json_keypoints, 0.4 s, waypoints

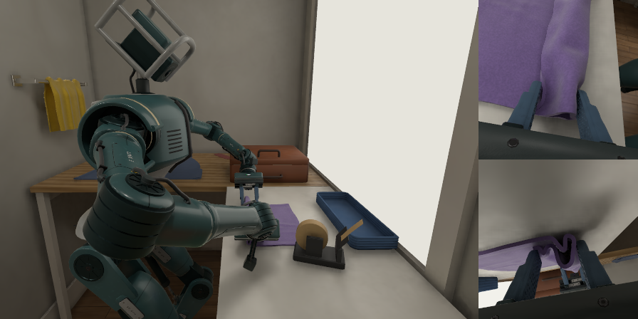R 359 -132 23, 0 77 -64, -100 0 0, 44. L 354 111 21, 2 -77 -64, -100 -2 -2, 42. Base. Camera 315 -799 415, 0 97 -24, 100 0 0
{"right": {"points": [359.0, -224.4, 99.5, 390.8, -131.9, 22.9, 326.3, -132.0, 23.2]}, "left": {"points": [351.3, 202.8, 97.9, 323.3, 110.4, 20.3, 385.2, 111.6, 21.2]}, "base": [0.0, 0.0, 0.000]}

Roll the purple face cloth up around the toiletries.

{"right": {"points": [359.0, -224.5, 99.5, 387.8, -132.1, 22.8, 329.3, -132.1, 23.1]}, "left": {"points": [351.4, 202.8, 97.8, 326.2, 110.6, 20.1, 382.1, 111.6, 20.9]}, "base": [-0.1, -0.2, 0.000]}
